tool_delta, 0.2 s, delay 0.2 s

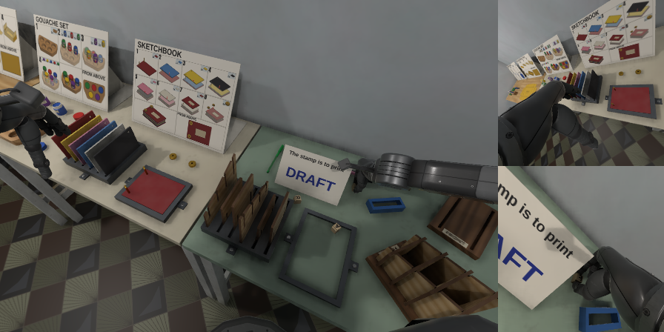R 333 613 444, 0 100 -1, 25 1 97, 6, tips 15 31 124, 16 61 125, 6 43 72, -10 40 63, -21 39 57. L -387 352 341, 0 100 0, 21 0 -98, 96, tips 15 12 123, 21 -106 124, 4 -106 125, -13 -107 122, -28 -104 102. Base. Camera 634, 0 76 65, 100 0 0

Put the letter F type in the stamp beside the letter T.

R448488465500500503494t501511497i501490497m500500496r500500496l500501497 L500500500500500500500 B500500500
